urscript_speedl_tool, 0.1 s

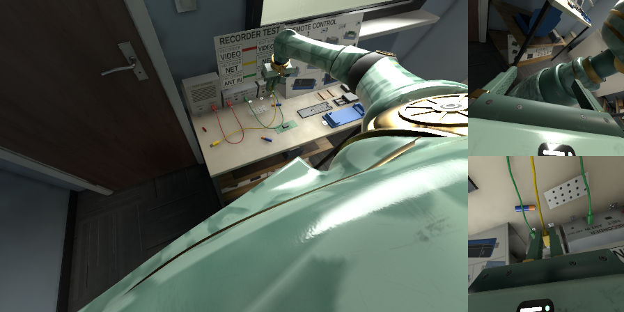R 169 490 628, -5 98 19, -96 1 -26, 14. L -264 615 -149, 58 40 71, 81 -41 -42, 110. Base. Camera 1388, 0 88 48, 100 0 0

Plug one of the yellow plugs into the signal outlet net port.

speedl(in_tool([0.025, -0.006, 0.166, -0.05, 0.07, -0.28]), a=5) # right
rq_move(254) # right
speedl(in_tool([0.000, 0.000, 0.000, 0.00, 0.00, 0.00]), a=5) # left
rq_move(0) # left
set_base([0.000, 0.000, 0.00])
